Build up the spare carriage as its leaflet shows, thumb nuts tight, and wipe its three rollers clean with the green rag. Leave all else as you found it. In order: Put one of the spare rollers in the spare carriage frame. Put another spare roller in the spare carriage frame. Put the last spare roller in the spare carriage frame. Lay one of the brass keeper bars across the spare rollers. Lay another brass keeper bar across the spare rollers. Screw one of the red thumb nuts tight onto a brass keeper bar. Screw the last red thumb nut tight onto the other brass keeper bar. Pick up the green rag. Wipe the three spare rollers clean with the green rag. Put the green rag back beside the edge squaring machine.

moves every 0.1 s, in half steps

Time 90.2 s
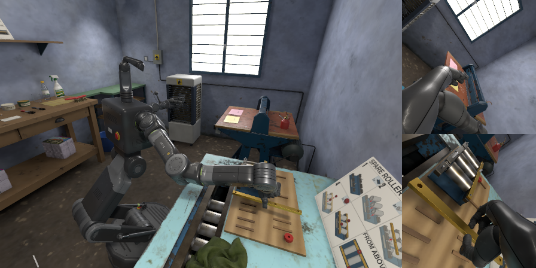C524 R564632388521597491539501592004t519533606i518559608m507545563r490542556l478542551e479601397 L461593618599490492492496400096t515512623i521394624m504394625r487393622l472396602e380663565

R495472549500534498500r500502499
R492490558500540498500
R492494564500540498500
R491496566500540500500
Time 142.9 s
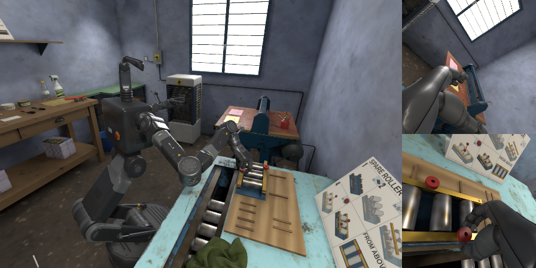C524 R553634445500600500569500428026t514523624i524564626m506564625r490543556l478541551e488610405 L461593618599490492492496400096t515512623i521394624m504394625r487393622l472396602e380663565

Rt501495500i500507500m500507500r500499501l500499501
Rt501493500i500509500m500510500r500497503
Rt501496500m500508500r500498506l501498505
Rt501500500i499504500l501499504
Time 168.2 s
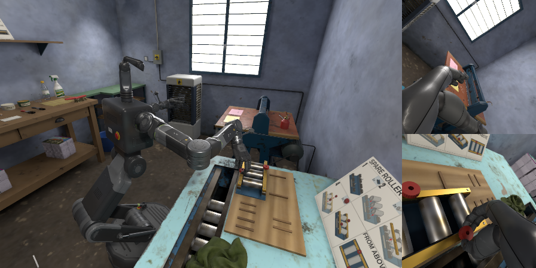C524 R553636446500600500534500406019t512530623i523564625m506564624r490543556l478541551e496592409 L461594618599490492492496400096t515512623i521394624m504394625r487393622l472396602e380663565

hold
R500498502t509532487
hold
hold
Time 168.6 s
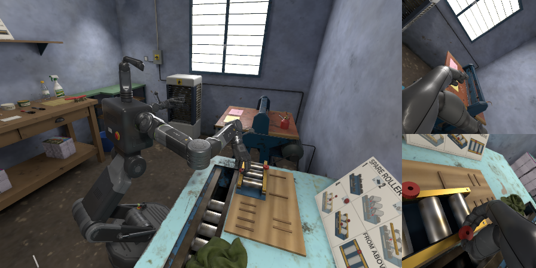C524 R553636446500600500534500406019t512530623i523564625m506564624r490543556l478541551e496591409 L461593618599490492492496400096t515512623i521394624m504394625r487393622l472396602e380663565

hold
hold
R500498502
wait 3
Rt506520493i499490497m500491496
Rt501503499i500498499m500498499
Rt500499500i500501500m500501500
Rt500499500i499502500m500501500
Rt500499500i500502500m500502500
R498498502t500498500i500502500m500502500
Rt501495500i500505500m500506500r500498502l500499502
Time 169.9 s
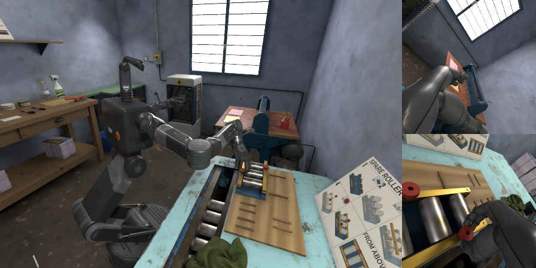C524 R553636447500600500534500406026t512526624i524567625m506567624r490543556l478541551e496591409 L461594618599490492492496400096t515512623i521394624m504394625r487393622l472396602e380663565

Rt502495500i500504500r500499504l500499503
Rt502497501m500503501r500498507l501498506
Rl501500504
Rr500500504l500500502
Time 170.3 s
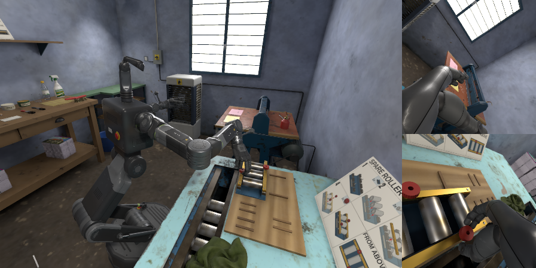C524 R553636447500600500534500406035t514522624i524571625m506571625r490541561l478540555e496591409 L461594618599490492492496400096t515512623i521394624m504394625r487393622l472396602e380663565

Rr500500502l500500502
R500498500500484500500t501500500r500500502
R500496500500446500500r500500502
R500496498500412500500r500500502l501500501e438586460
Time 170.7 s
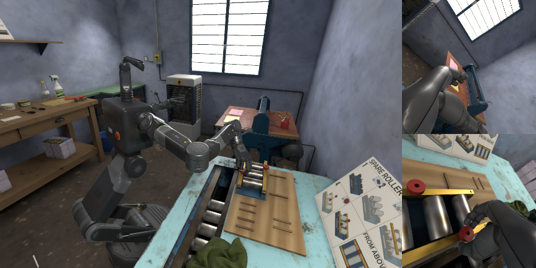C524 R553636447499600500542500409034t515522625i524571625m506571625r490541564l478540558e493596407 L461594618599490492492496400096t515512623i521394624m504394625r487393622l472396602e380663565

R500496498500398500500l501500501
R498498498500394500500e420576464
R498498500500394498500l500499501
R498498500500394498500
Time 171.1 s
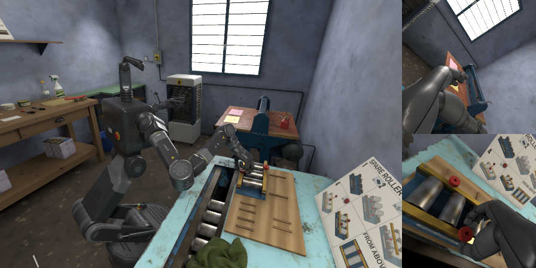C524 R553635446499600500595501470034t515522625i524571625m506571625r490541566l479539559e478612400 L461593618599490492492496400096t515512623i521394624m504394625r487393622l472396602e380663565

R498500502500396500500e448536485
R500500502502396500500
R500498502502394500500
R500498502502394500500
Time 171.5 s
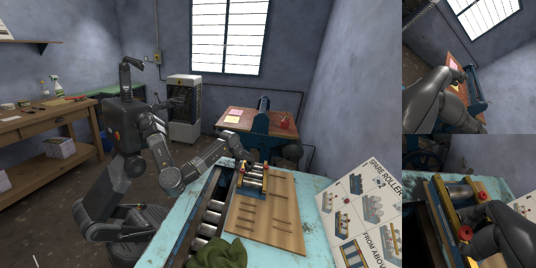C524 R553636446499600499590501543034t515522625i524571625m506571625r490541566l478539560e471617398 L461593618599490492492496400096t515512623i521394624m504394625r487393622l472396602e380663565

R501498504500392500500
R501498504500408500500
R501496504502448500500
hold
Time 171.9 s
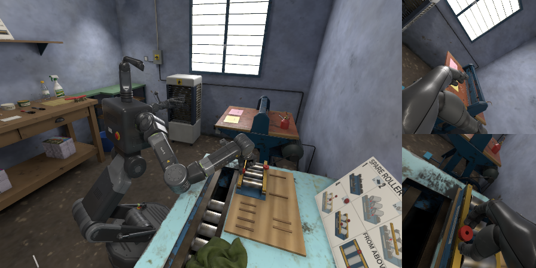C524 R553636446500600500550500586034t515522625i524571625m506571625r490541566l478539560e476614399 L461593618599490492492496400096t515512623i521394624m504394625r487393622l472396602e380663565

hold
Rt500505500i500497501m501495500
Rt500511500i500491501m501490500
Rt500508500i500489500m500495500
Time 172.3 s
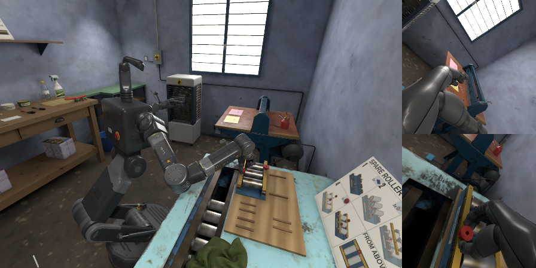C524 R553635446500600500550500587026t515526625i524568626m507566626r490541566l478539560e477614399 L461593618599490492492496400096t515512623i521394624m504394625r487393622l472396602e380663565

Rt500501500i500493500m500497500
Rt501511497i499495498m499494498r500500499
Rt502523492i498490496m499489495r500500497l501501498
Rt503528490i498488495m499487494
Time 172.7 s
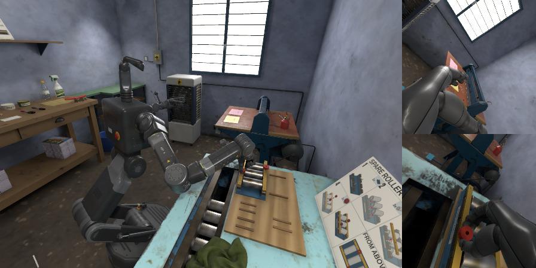C524 R553636446499600500550500587021t515528624i524565626m506564625r490541564l479539558e477614399 L461593618599490492492496400096t515512623i521394624m504394625r487393622l472396602e380663565

Rr500500497l501501497
Ri498487496r500500497
Rt503527490i498486496m500487495l501500498
Rr500500497l500500498
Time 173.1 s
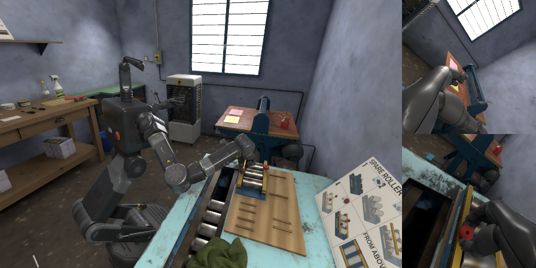C524 R553636446499600500550500587021t515529624i524565626m506564625r490541561l479540556e476614399 L461593618599490492492496400096t515512623i521394624m504394625r487393622l472396602e380663565

R500498502500516500500l500500498
R500498502498554500500r500501497l500500498e474508489
R498498502498588500500t503529489i497485495m499486494r500501497l500501498
R500498502498602498500i497486495l500501498
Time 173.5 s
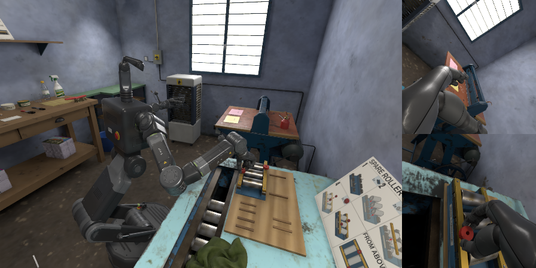C524 R553636446499600500581501558020t512529624i524563625m506565626r490541558l478540553e472616398 L461593618599490492492496400096t515512623i521394624m504394625r487393622l472396602e380663565

R502498500500606498500t505525491i498489496m499486494r500501498l500501498
R502498500500608498500t507527490i498488496m499484493
R502498498500608500500t510530489i497487496m499483493r500501499l500501499
R500498502500478500500t512531488i496487495m499482492
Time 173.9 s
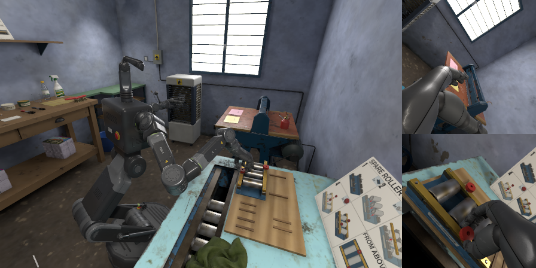C524 R553636447500600500600500493018t506530623i525561625m506565626r490542556l478542551e473615398 L461594618599490493492496400096t515512623i521394624m504394625r487393622l472396602e380663565

R500498500t515530488
Rt516531487
Rt511531487i497485495m501484493
hold
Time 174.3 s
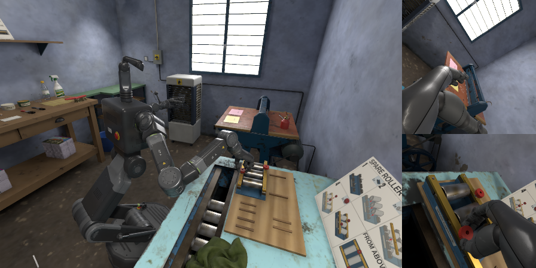C524 R553636446500600500597500524019t514530624i525564625m506564625r490543556l478542551e471617397 L461593617599490492492496400096t515512623i521394624m504394625r487393622l472396602e380663565

Rt505522492i497488496m500489495
Rt501507499i499497499m499496499
Rt499500500i499501500m499500500
Rt501499500i500502500m500501500
Rt501499500i500502500m500502500
Rt501499500i500503500m500502500
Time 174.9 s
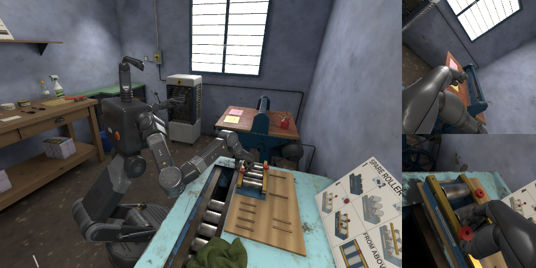C524 R553636446500600500597500524025t513526624i525566625m505566626r490543556l478542551e471617398 L461593618599490492492496400096t515512623i521394624m504394625r487393622l472396602e380663565

Rt501495500i499506500m500506500r500499502l500499501
Rt502494499i499505500m501506499l501498503
Rt501496500m501503500r500498506l501498506
Rt501499500m501501500r500499504l500500504
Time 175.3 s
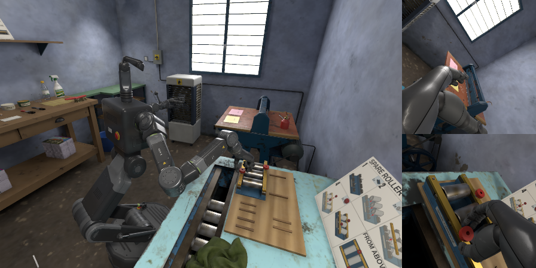C524 R553636446500600500597500524035t515521624i524572625m505572625r490541559l479540554e471617398 L461593618599490492492496400096t515512623i521394624m504394625r487393622l472396602e380663565

Rl500500503
Rt500501500i500499500r500500502l500500502
R500498502500496500500
R500498502500478500500r500500502l500500502
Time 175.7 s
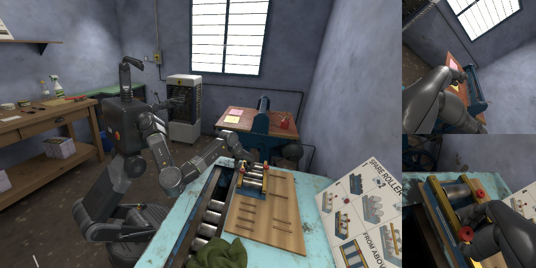C524 R553636446500600500596500527034t515522624i524571625m506572626r490540563l478540558e471617398 L461593618599490492492496400096t515512623i521394624m504394625r487393622l472396602e380663565

R500496502500466500500r500500502
R500496502500474500500r500500502
Rr500500502l501499501
hold
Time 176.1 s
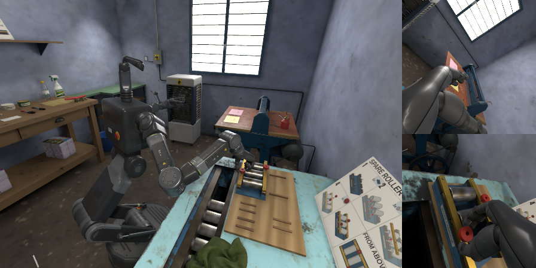C524 R553635446500600500591500541034t515522624i524571625m506572626r490540566l479539559e471617398 L461593618599490492492496400096t515512623i521394624m504394625r487393622l472396602e380663565

Rt500503500i500496500m501496500
Rt500509500i500491500m501491500
Rt500502500i500499500m500499500
Rt501513497i499494498m499494497r500500499l500500499
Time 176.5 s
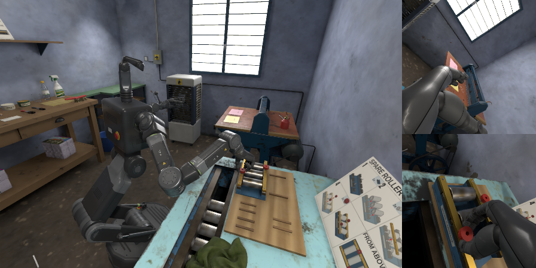C524 R553635446500600500591500541026t515526625i524566625m506567626r490540566l479539560e471617398 L461593618599490492492496400096t515512623i521394624m504394625r487393622l472396602e380663565

Rt503528490i498488496m499488494r500500497l500500497
Rt505541480i497480492m499481491l501500497
R500498502t505541480i497480493m499482492r500500497
Rt505541479i497479492m500480491r500500497l501501497
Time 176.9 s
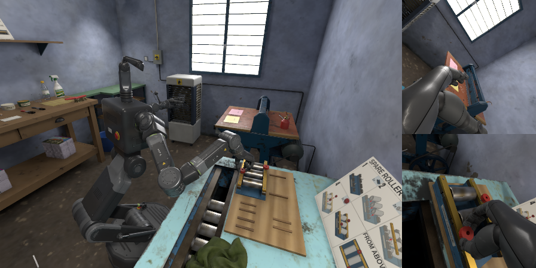C524 R553636446500600500591500541019t516530624i524564625m505565624r490540562l479539557e471617398 L461593618599490492492496400096t515512623i521394624m504394625r487393622l472396602e380663565

hold
Rr500500497l500500498
Rt503541479m497480491r500500497l500500498
R501498504500504500500t502539480i496481492m497481491l500500498
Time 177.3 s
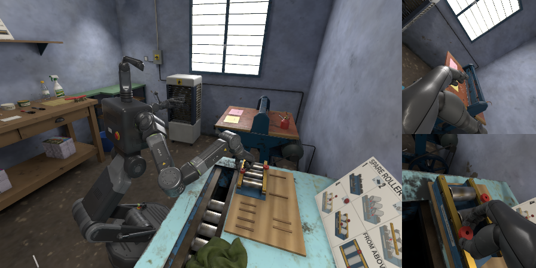C524 R553636446500600500591500540019t516530624i525563625m507564624r491540559l479540553e471617398 L461593618599490492492496400096t515512623i521394624m504394625r487393622l472396602e380663565

R501498504500520500500t502538482i496481493r500501498l500501498
R500498502500538500500t503537482i496482493m499482492
R500498502498548500500t504537483m498482492r499501499l500501499
R502498502498550500500t506536483i497483494r499501499l500501499e512484498
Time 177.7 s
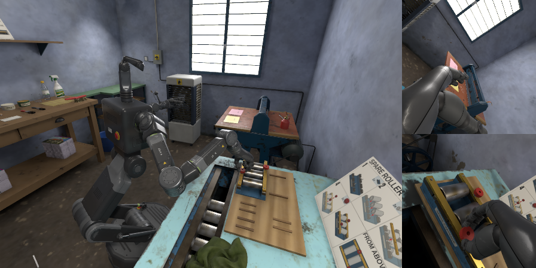C524 R553636447500600500599500515019t510530623i523562624m507566625r490541557l479541552e471617398 L461594618599490493492496400096t515512623i521394624m504394625r487393622l472396602e380663565

R502498500500550500500t509535484i498484494
R502498498500544500500t512535484r500501499l500501499
R501498496498528500500t514534485i497487495r500501499
R502498498498512500500i496488496
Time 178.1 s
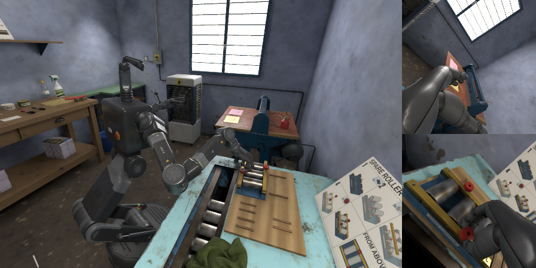C524 R553636447500600500600500491018t507530623i525560624m506566625r490542556l478542551e474614398 L461594618599490492492496400096t515512623i521394624m504394625r487393622l472396602e380663565

Rt516532486m499482492r500501499
hold
R500498500500500500500t517531487i497488495
hold
Rt519532486
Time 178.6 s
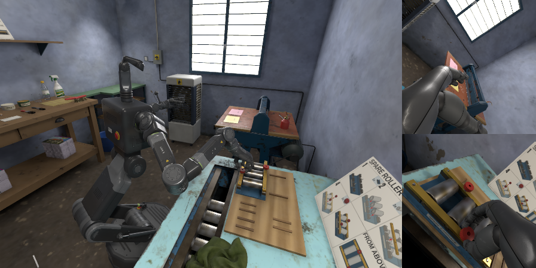C524 R553636447500600500600500492018t508530623i525561624m506566625r490543556l478542551e474614398 L461593618599490492492496400096t515512623i521394624m504394625r487393622l472396602e380663564

hold
R498498502500500500500
Rt519532486i496488495
R500498502
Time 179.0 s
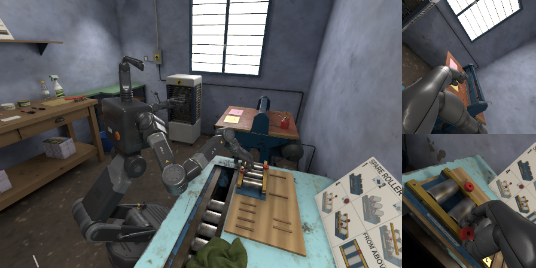C524 R553636447500600501600500493018t510530623i525561624m506566625r490543556l478542551e474615398 L461593618599490492492496400096t515512623i521394624m504394625r487393622l472396602e380663565

hold
Rt515529489m499484493
Rt508514496i498495498m500492497
Rt499500500i501500500m501500500
Rt500499500i500501500m501501500
Rt501499500i500502500m500501500
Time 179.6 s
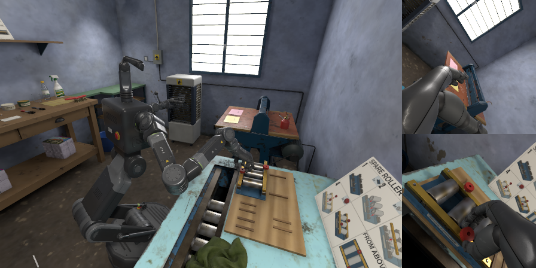C524 R553636447500600500600500492022t508528624i526562624m506568625r490543556l478542551e474614398 L461593618599490492492496400096t515512623i521394624m504394625r487393622l472396602e380663565

Rt502499500i500503500m500502500
Rt502497500i500504500m500503500
Rt504490500i500512501m500509500r500498504l500498504
Rt505490501i499512501r500499503l500499503
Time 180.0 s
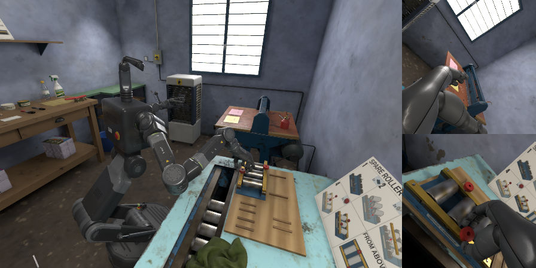C524 R553636447500600500600500492031t511524624i526568625m506572625r490542556l478541551e474614398 L461593618599490492492496400096t515512623i521394624m504394625r487393622l472396602e380663565

Rt504494501i498507501m500504500r500498507l501498506
Rm500499500r500499504l501499503
Rt501501500l500500503
Rm500499500r500500502l500500502
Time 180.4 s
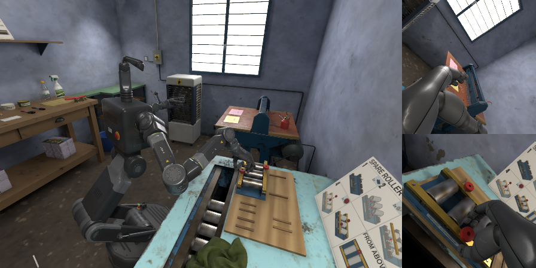C524 R553636447500600500600500492042t515518624i524575626m506575625r490540562l478540557e474614398 L461593618599490492492496400096t515512623i521394624m504394625r487393622l472396602e380663565

Rr500500502
Rr500500502l500500502
Rr500500502
R500482500498502500500l501500501
R500460500498504500500t500501500i500499500m500499500
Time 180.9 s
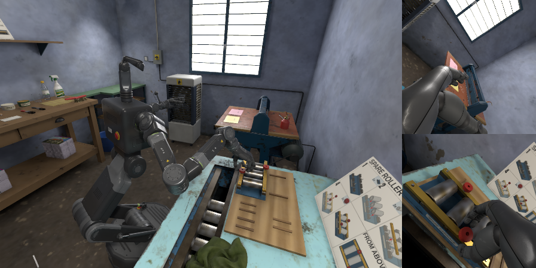C524 R553633447500600500600500491042t515518624i524575626m506575625r490540566l479540559e475614398 L461593618599490492492496400096t515512623i521394624m504394625r487393622l472396602e380663565

R508438513498498498500
R520428532495488495500
R531424552492478489500
R541430567492472485500
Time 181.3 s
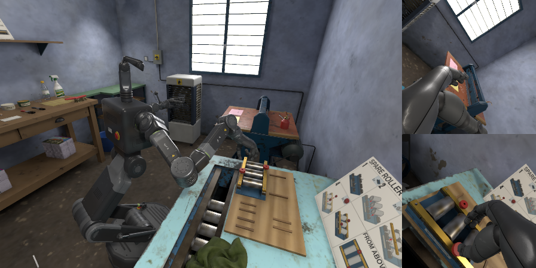C524 R558619454506600497600494501040t515519624i524574626m506574625r490540566l479540559e483607401 L461593618599490492492496400096t515512623i521394624m504394625r487393622l472396602e380663565

R545434577490468485500
R545436577490466485500
R542436575492468483500
R540442569492470485500
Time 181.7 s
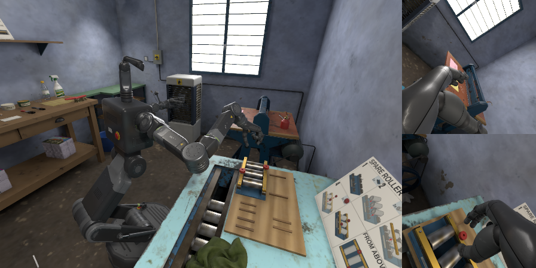C524 R568606469518598492596485525040t515519624i524574626m506574625r490540566l479540559e493594406 L461594618599490493492496400096t515512623i521394624m504394625r487393622l472396602e380663565

R534452556492474487500
R524464541495482491500
R513478524499490494500
hold
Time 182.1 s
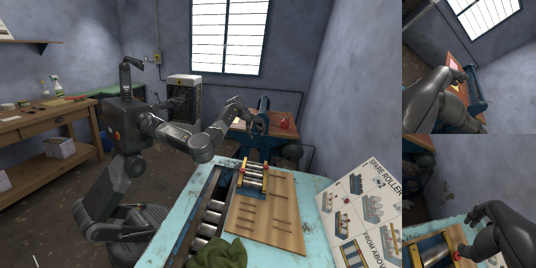C524 R573600476524597491591481536040t515519624i524574626m506574625r490540566l479540559e498585410 L461594618599490492492496400096t515512623i521394624m504394625r487393622l472396602e380663565

hold
R498498500500500498500
hold
hold
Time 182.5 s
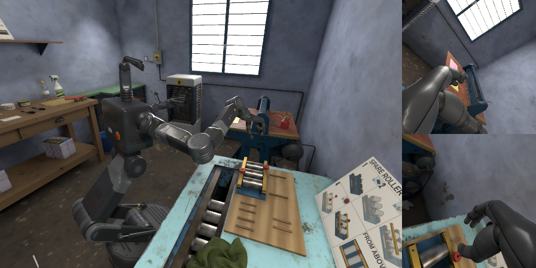C524 R573600476525597491591480536040t515519624i524574626m506574625r490540566l479540559e498586410 L461594618599490492492496400096t515512623i521394624m504394625r487393622l472396602e380663565

B499499495
B497497482
B494495466
B492494451
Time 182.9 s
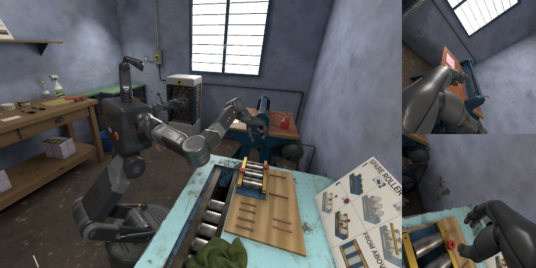C524 R571600462524597489593480530040t515519624i524574626m506574625r490540566l479540559e493586404 L469594611598490486485496401096t515512623i521394624m504394625r487393622l472396602e383663564

B489492440
B488491433
B487490428
B487490426
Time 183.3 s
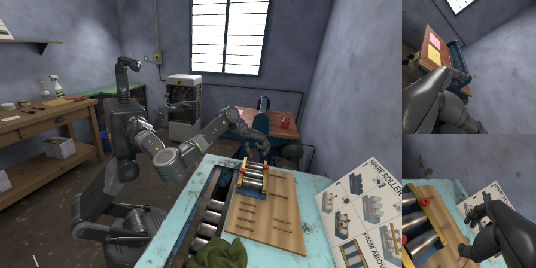C524 R559600421521597485597480511040t515519624i524574626m506574625r490540566l479540559e472586381 L488594587594490466466496406096t515512623i521394624m504394625r487393622l472396602e394663558

B488490431
B490492439
B491493449
B493495464
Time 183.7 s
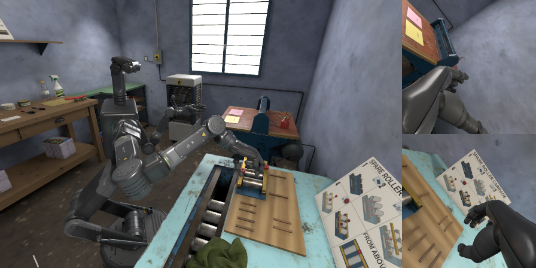C524 R542600389519597482598480494040t515519624i524574626m506574625r490540566l479540559e448586363 L500593565587490451451496413096t515512623i521394624m504394625r487393622l472396602e404663552

B496497480
hold
hold
hold
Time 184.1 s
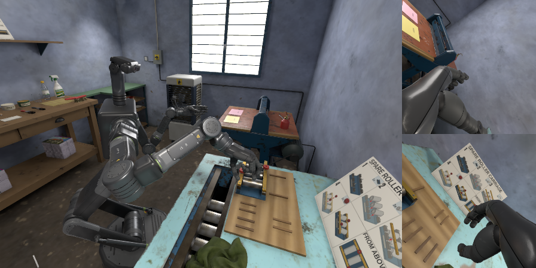C524 R539600385518597481598480492040t515519624i524574626m506574625r490540566l479540559e443586359 L501594562586490449449496414096t515512623i521394624m504394625r487393622l472396602e405663550

hold
hold
hold
hold
hold
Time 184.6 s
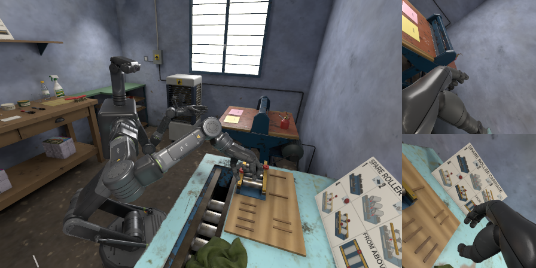C524 R539600385518597481598480492040t515519624i524574626m506574625r490540566l479540559e443586360 L501593562586490449449496414096t515512623i521394624m504394625r487393622l472396602e405663550

R490504485496496501500
R481512464494490499500
R468520440490484499500
R460524425486482498500
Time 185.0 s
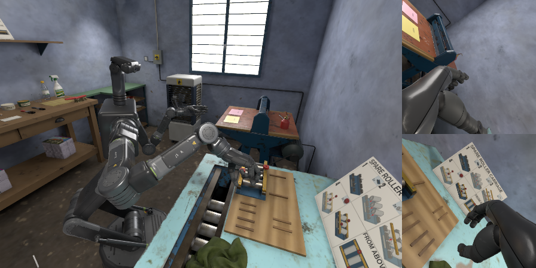C524 R536603379520596479598480500040t515519624i524574626m506574625r490540566l479540559e438593358 L501594562586490449449496414096t515512623i521394624m504394625r487393622l472396602e405663550

R454526415484480498500
R454528413484478498500
R456530413484478498500e446562505
R456530413484478498500e448552507
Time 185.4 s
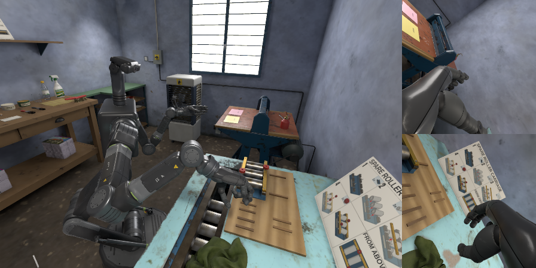C524 R528608362524593472597479515040t515519624i524574626m506574625r490540566l479540559e427609358 L501593562586490449449496414096t515512623i521394624m504394625r487393622l472396602e405663550

R454530411484476500500e453544508
R454530411484476500500
R454530413482478498500
R456530415482478498500
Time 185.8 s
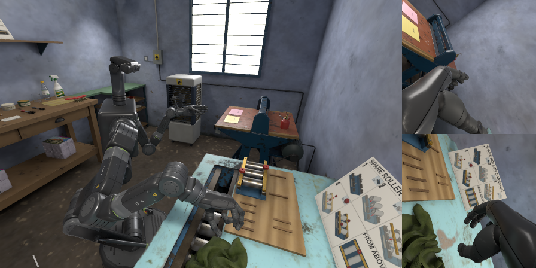C524 R517615341531589466592481535040t515519624i524574626m506574625r490540566l479540559e418618361 L501593562586490449449496414096t515512623i521394624m504394625r487393622l472396602e405663550

R456528415484478500500
R462524424486480500500
R470520440488486500500
R478514459490490499500
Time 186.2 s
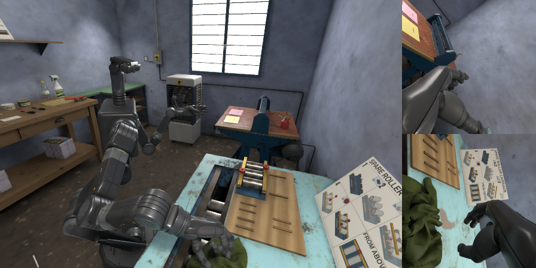C524 R509621325537585462586485549040t515519624i524574626m506574625r490540566l479540559e414621362 L501593562586490449449496414096t515512623i521394624m504394625r487393622l472396602e405663550

R489506481
R497500496498498500500
hold
hold
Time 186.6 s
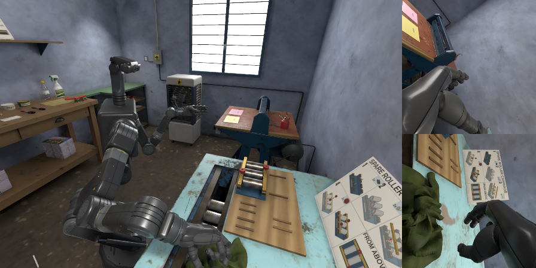C524 R508622322538584461585486551040t515519624i524574626m506574625r490540566l479540559e414621362 L501593562586490449449496414096t515512623i521394624m504394625r487393622l472396602e405663550

hold
R500498502
R500510502
R500528502
R500546502
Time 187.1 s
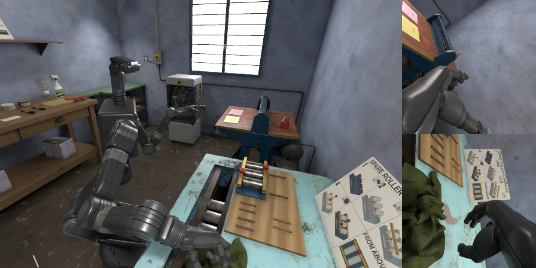C524 R508626322538584461585486551040t515519624i524574626m506574625r490540566l479540559e414622362 L501593562586490449449496414096t515512623i521394624m504394625r487393622l472396602e405663550

R502558502
R502562502e485522512
R501562504
R499562504
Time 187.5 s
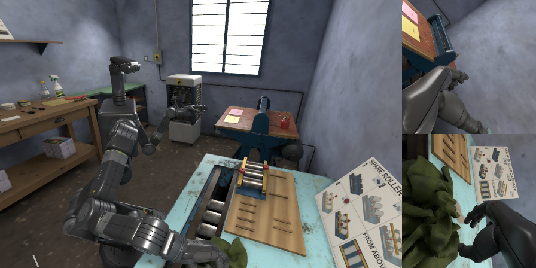C524 R508639322538584461585486551040t515519624i524574626m506574625r490540566l479540559e411627365 L501593562586490449449496414096t515512623i521394624m504394625r487393622l472396602e405663550

R501562504
R502556502
R502548502
R500534502
